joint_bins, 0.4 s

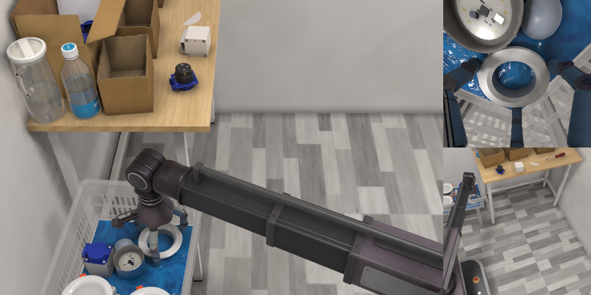R joints -65 137 172 0 -90 65, 364 682 406, 0 1 -100, 100 0 0, 101, tips 0 -64 147, 49 28 147, -49 28 147. Torso joints 173. Camera -395 455 1507, 69 6 -72, 5 -100 -4

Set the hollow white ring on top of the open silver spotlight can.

128 128 128 128 128 128 155 128 128 128 128 128 128 128 128 128 158
